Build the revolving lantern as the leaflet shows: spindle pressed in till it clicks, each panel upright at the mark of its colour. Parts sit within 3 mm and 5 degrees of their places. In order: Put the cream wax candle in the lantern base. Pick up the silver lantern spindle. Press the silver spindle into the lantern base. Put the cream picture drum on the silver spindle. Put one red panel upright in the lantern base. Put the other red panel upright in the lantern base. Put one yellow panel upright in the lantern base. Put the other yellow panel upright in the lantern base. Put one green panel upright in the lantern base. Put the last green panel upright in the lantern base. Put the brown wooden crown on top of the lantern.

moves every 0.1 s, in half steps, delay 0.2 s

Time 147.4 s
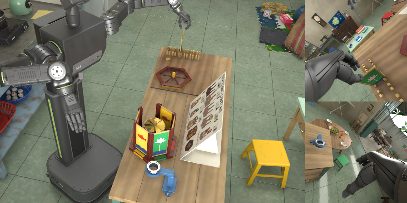C543 R438731466500600500552500414081t513490603i518589604m503590605r489590602l476588586e350697483 L566767716500600499403500523018t513476604i520445605m505446605r492466556l482467550e473725703

hold
L498500499
L498504499
L499522497502498501500
L499544497
L499558497
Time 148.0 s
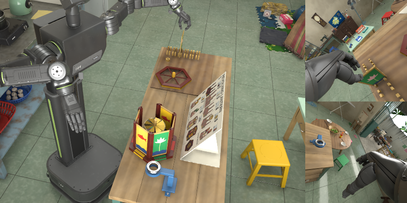C543 R438731466500600500552500414081t513490603i518589604m503590605r489590602l476588586e350697483 L566768716500600500403500523018t513476604i520445605m505446605r492466556l482467550e473726703

L498558499
L498544499
L497528501
L498512499501500498500
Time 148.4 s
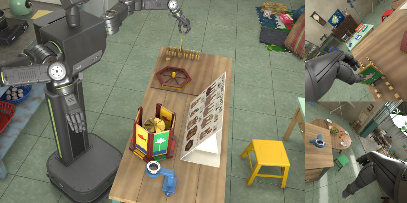C543 R438731465500600500552500414081t513490603i518589604m503590605r489590602l476588586e350697483 L566776716499600500402499522018t513476604i520445605m505446605r492466556l482467550e474728703

L498504499
hold
hold
hold
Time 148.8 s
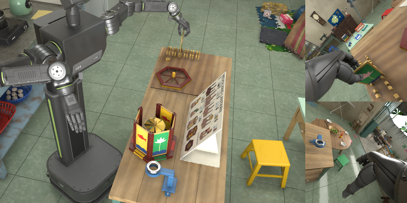C543 R438731465500600500552500414081t513490603i518589604m503590605r489590602l476588586e350697483 L566779716500600501402500522018t513476604i520445605m505446605r492466556l482467550e474729703

hold
L496498498
L497498496
L497498496
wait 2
Lt500499500m500501500
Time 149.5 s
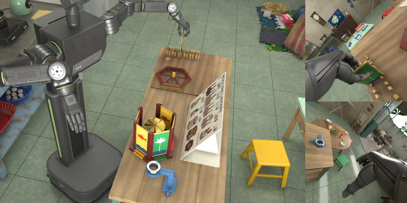C543 R438731465500600500552500414081t513490603i518589604m503590605r489590602l476588586e350697483 L566779715500600501402500522018t513476604i520445605m505446605r492466556l482467550e473729703

Lt500495500i500504500m500504500
hold
Lt500495500i500504500m500504500
Lt500496500i500504500m500504500
Lt500496500i500504500m500504500
